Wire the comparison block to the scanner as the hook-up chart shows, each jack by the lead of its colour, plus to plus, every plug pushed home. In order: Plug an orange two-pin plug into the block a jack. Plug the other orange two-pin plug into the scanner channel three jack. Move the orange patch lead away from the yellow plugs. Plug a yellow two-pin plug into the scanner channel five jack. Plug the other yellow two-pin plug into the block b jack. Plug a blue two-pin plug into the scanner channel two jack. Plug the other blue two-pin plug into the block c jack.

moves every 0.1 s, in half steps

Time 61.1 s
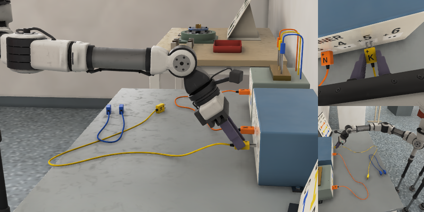C516 R547599512558581492487500401024e424548531

R511500498
R513500499
R516498499
R516498499499500499500
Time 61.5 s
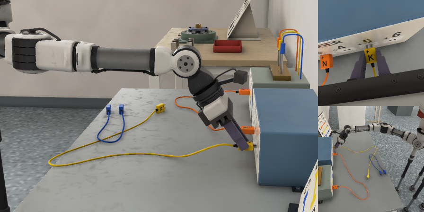C516 R549599511557582492486500401024e427549533

R516498499
R516498499
R520498498
R520500498
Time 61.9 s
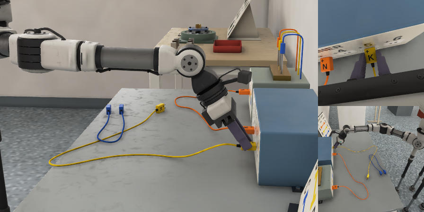C516 R550599511556582492486500401024e429549535

hold
hold
R504500502
R499500501
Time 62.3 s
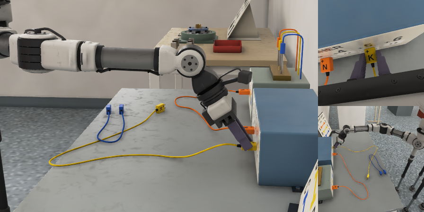C516 R550599511557582492486500401024e429549535

R497500503
hold
hold
R500500500500500500500
hold
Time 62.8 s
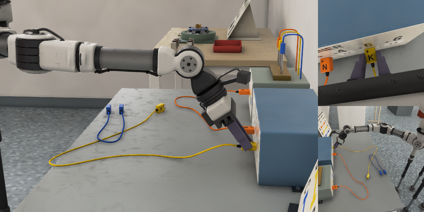C516 R550599511558581492486500401024e428549534

hold
hold
R499500501500500500520
hold
hold
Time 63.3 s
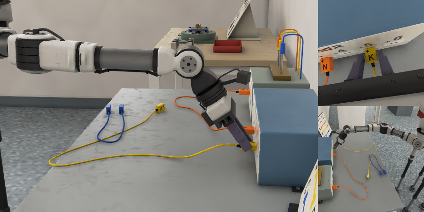C516 R550599511558581492486500401039e428549534

hold
R499498499
R491484502
R480464511
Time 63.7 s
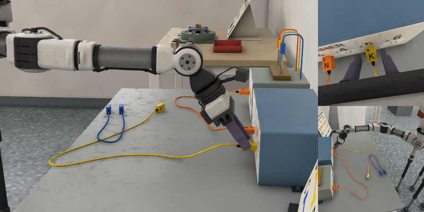C516 R549597512558581492486500401044e427549534

R463452537500496500500
R450450570500490500500
R446466601500478500500
R447482622501464501500
